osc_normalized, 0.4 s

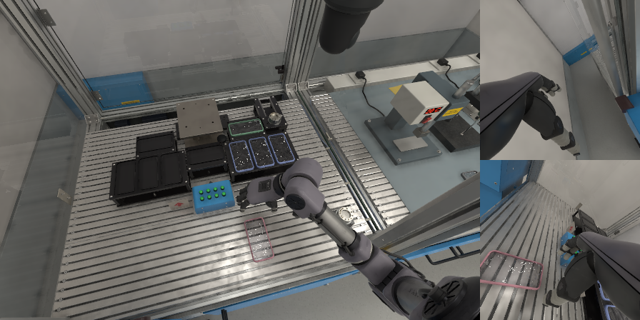R 402 -266 896, 0 -1 -100, 69 72 0, 82, tips 15 -2 125, 25 95 126, 5 95 126, -15 95 122, -38 94 107. L 499 574 1250, 3 4 -100, -99 16 -3, 96, tips 15 12 123, 26 -105 124, 5 -106 125, -16 -106 122, -40 -102 103. Base. Camera 216 -45 1581, 44 -35 -83, -62 -78 0

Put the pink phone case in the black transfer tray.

[-0.277, 0.187, -0.268, 0.006, 0.002, 0.400, -0.70, 0.000, 0.000, 0.000, 0.000, 0.000, 0.000, 0.000, 0.000, 0.000, 0.000, 0.000, 0.000, 0.000, 0.000, 0.000, 0.000, 0.000, 0.000, 0.000, 0.000, 0.000, -1.00, 0.000, 0.000, 0.000, 0.000, 0.000, 0.000, 0.000, 0.000, 0.000, 0.000, 0.000, 0.000, 0.000, 0.000, 0.000, 0.000, 0.000, 0.000]
